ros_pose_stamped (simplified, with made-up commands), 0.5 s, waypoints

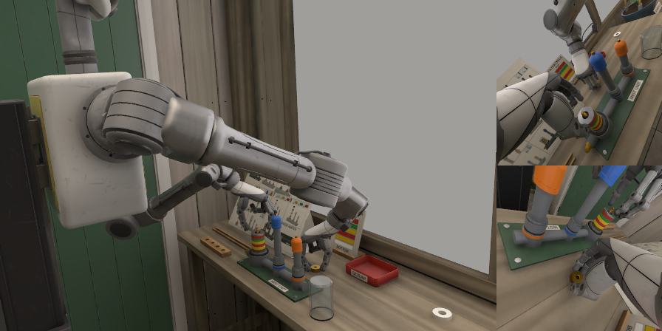R 629 -24 16, 0 0 -100, -57 82 0, 23, tips 15 31 134, 26 69 135, 7 71 135, -11 47 60. L 518 115 134, 4 -3 -100, -86 50 -5, 51, tips 13 -18 134, 25 -85 135, 7 -85 135, -11 -44 71. Base. Camera -111 -901 585, 50 84 -21, 85 -53 -7
right_pose: {position: {x: 0.6285, y: -0.0237, z: 0.0156}, orientation: {x: 0.299, y: -0.954, z: -0.001, w: 0.000}}
right_gripper: {position: 0.0230}
right_thumb: {thumb_x: 0.0153, thumb_y: 0.0308, thumb_z: 0.1337}
right_index: {index_x: 0.0264, index_y: 0.0695, index_z: 0.1351}
right_middle: {middle_x: 0.0068, middle_y: 0.0706, middle_z: 0.1353}
right_ring: {ring_x: -0.0107, ring_y: 0.0469, ring_z: 0.0601}
left_pose: {position: {x: 0.5185, y: 0.1150, z: 0.1343}, orientation: {x: -0.500, y: 0.866, z: -0.023, w: 0.011}}
left_gripper: {position: 0.0510}
left_thumb: {thumb_x: 0.0132, thumb_y: -0.0176, thumb_z: 0.1337}
left_index: {index_x: 0.0255, index_y: -0.0847, index_z: 0.1352}
left_middle: {middle_x: 0.0066, middle_y: -0.0847, middle_z: 0.1353}
left_ring: {ring_x: -0.0106, ring_y: -0.0436, ring_z: 0.0714}
base: {forward: 0.0000, left: 0.0000, turn_left: 0.000}

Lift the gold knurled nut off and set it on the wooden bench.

right_pose: {position: {x: 0.6282, y: -0.0248, z: 0.0351}, orientation: {x: 0.300, y: -0.954, z: -0.001, w: 0.001}}
right_gripper: {position: 0.0319}
right_thumb: {thumb_x: 0.0141, thumb_y: 0.0243, thumb_z: 0.1338}
right_index: {index_x: 0.0264, index_y: 0.0756, index_z: 0.1353}
right_middle: {middle_x: 0.0068, middle_y: 0.0768, middle_z: 0.1354}
right_ring: {ring_x: -0.0107, ring_y: 0.0459, ring_z: 0.0611}
left_pose: {position: {x: 0.5179, y: 0.1154, z: 0.0853}, orientation: {x: -0.500, y: 0.866, z: -0.023, w: 0.011}}
left_gripper: {position: 0.0503}
left_thumb: {thumb_x: 0.0130, thumb_y: -0.0177, thumb_z: 0.1342}
left_index: {index_x: 0.0255, index_y: -0.0838, index_z: 0.1352}
left_middle: {middle_x: 0.0066, middle_y: -0.0837, middle_z: 0.1353}
left_ring: {ring_x: -0.0106, ring_y: -0.0438, ring_z: 0.0713}
